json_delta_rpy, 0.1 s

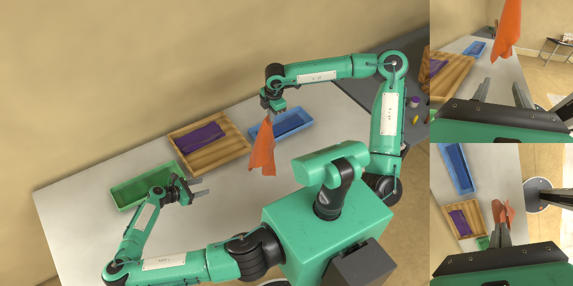R 522 -120 453, 0 -2 -100, -100 0 0, 2. L 522 188 194, 1 -95 -31, -100 -1 0, 51. Base. Camera -326 536 1566, 58 -28 -77, -46 -89 -2

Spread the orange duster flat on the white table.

{"right": {"grip": 0.00}}
